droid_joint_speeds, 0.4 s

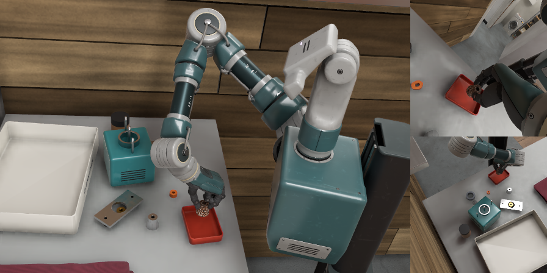R joints 119 26 -130 130 -50 76 48, 264 -103 85, -1 1 -100, -87 -49 0, 16, tips 14 30 124, 23 61 125, 6 61 125, -11 43 56, -22 42 50. Torso joints 623. Base. Camera 183 781 953, 9 -80 -59, -98 -19 11

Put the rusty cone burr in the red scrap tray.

[-0.29, -0.02, 0.00, -0.04, -0.27, -0.07, 0.13, 0.99, 0.000, 0.000, 0.000, 0.000, 0.000, 0.000, 0.000, 0.000, 0.000, 0.000, 0.000, 0.000, 0.000, 0.000, 0.000, 0.001, 0.000, 0.000, 0.000]
